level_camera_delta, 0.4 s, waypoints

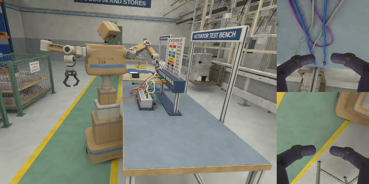R -549 399 1252, -1 100 1, 76 0 65, 22, tips 0 -20 130, 0 19 131. L 313 441 1817, 41 91 -12, -4 15 99, 25, tips 0 21 130, 0 -21 130. Base. Camera 550, 2 32 95, 100 -5 0

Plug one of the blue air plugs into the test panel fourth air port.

R500500500500500500499t500500500i500500500 L626527457500499500501t500499500i500500500 B500500500
